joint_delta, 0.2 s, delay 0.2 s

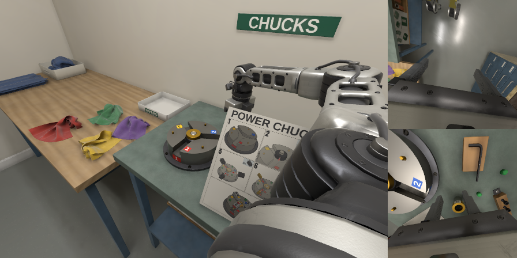R joints 96 93 -107 73 -87 79 -2, 314 -636 956, 1 0 -100, -31 -95 0, 47. L joints 154 38 -118 95 138 -103 50, 357 188 1308, 0 0 -100, 0 100 0, 110. Torso joints 469. Base. Head -53 36. Camera 93 -70 1358, 49 -65 -58, -79 -61 0

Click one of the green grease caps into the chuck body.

R459544470397551446316500 L499499500499499500499500 B500500500 E500500
